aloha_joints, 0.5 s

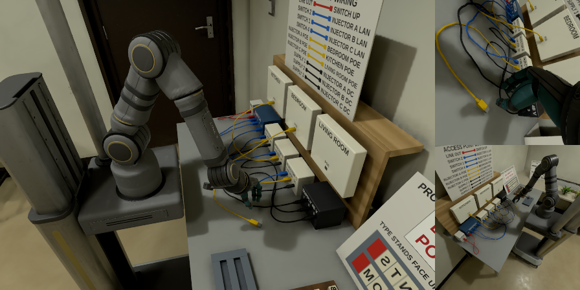R joints 16 22 -17 136 -90 -40 16, 386 -92 830, 16 -15 -97, 68 73 0, 22, tips 13 22 104, 20 57 105, 6 57 105. Torso joints 538. Base. Camera 221 -643 1455, 10 81 -58, 98 -18 -7
[0.278, 0.388, -0.297, 2.379, -1.570, -0.692, 0.282, 0.28, 0.013, 0.022, 0.104, 0.020, 0.057, 0.105, 0.006, 0.057, 0.105, 0.538, 0.000, 0.000, 0.000]

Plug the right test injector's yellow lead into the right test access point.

[0.337, 0.572, -0.282, 2.333, -1.408, -0.742, 0.081, 0.28, 0.013, 0.022, 0.104, 0.020, 0.057, 0.105, 0.006, 0.057, 0.105, 0.538, 0.000, 0.000, 0.000]
